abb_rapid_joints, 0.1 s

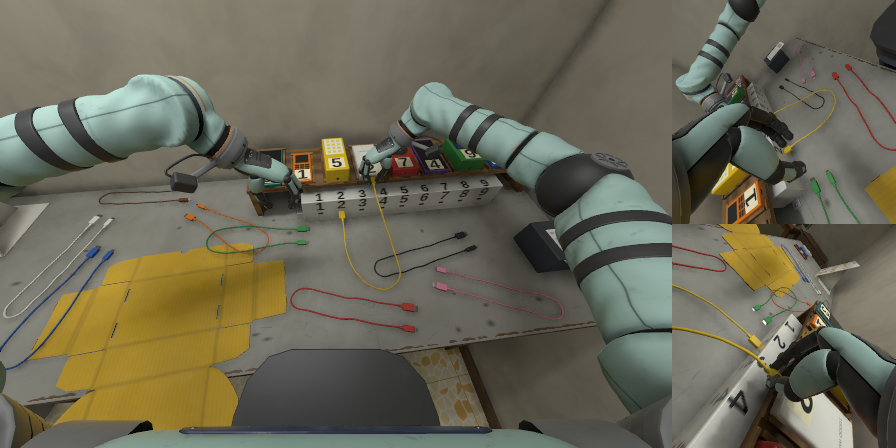R joints 81 41 -67 62 143 -85 -43, 569 -99 128, 0 0 -100, -13 99 0, 7, tips 15 30 104, 19 50 106, 2 49 106. L joints 79 69 -59 120 124 -69 4, 407 108 217, 0 0 -100, -16 99 0, 29, tips 13 -19 104, 20 -60 105, 6 -60 105. Torso joints 270. Base. Head 0 48. Camera 123 2 538, 59 0 -81, 0 -100 0
T_ROB_R: MoveAbsJ [80.7,41.1,-66.9,61.6,142.5,-85.0,-43.4], vmax, fine, tool0;
T_ROB_R: g_MoveTo 7.1;
T_ROB_R: Set_thumb [14.7,29.7,103.7];
T_ROB_R: Set_index [18.9,49.9,105.7];
T_ROB_R: Set_middle [1.8,48.9,105.7];
T_ROB_L: MoveAbsJ [78.6,69.4,-59.1,119.7,124.3,-68.8,3.9], vmax, fine, tool0;
T_ROB_L: g_MoveTo 28.9;
T_ROB_L: Set_thumb [13.2,-18.6,104.2];
T_ROB_L: Set_index [19.8,-60.0,104.9];
T_ROB_L: Set_middle [5.8,-60.2,105.4];
Set_torso [269.7];
Set_base [0.0,0.0,0.0];
Set_head [-0.1,48.1];

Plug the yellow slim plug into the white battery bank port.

T_ROB_R: MoveAbsJ [80.7,41.1,-66.9,61.3,142.5,-85.0,-43.3], vmax, fine, tool0;
T_ROB_R: g_MoveTo 7.8;
T_ROB_R: Set_thumb [16.1,29.8,103.4];
T_ROB_R: Set_index [16.1,51.1,105.7];
T_ROB_R: Set_middle [2.8,49.9,105.7];
T_ROB_L: MoveAbsJ [78.6,69.3,-59.2,119.6,124.3,-68.9,3.9], vmax, fine, tool0;
T_ROB_L: g_MoveTo 28.8;
T_ROB_L: Set_thumb [13.8,-18.3,104.2];
T_ROB_L: Set_index [19.8,-60.1,104.9];
T_ROB_L: Set_middle [5.8,-60.1,105.5];
